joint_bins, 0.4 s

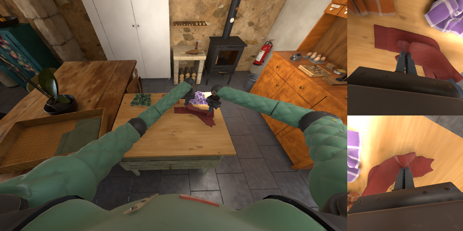R joints 59 46 -79 88 68 -77 97, 810 -313 865, 0 0 -100, -81 -58 0, 3. L joints 49 -1 -50 61 35 -96 43, 884 -120 873, 0 -1 -100, 1 -100 1, 4. Torso joints 854. Base. Head 0 50. Camera 144 -6 1608, 64 0 -77, 0 -100 0

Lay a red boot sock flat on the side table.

125 121 127 122 124 131 130 0 125 132 128 125 127 134 123 15 128 128 128 128 128 128
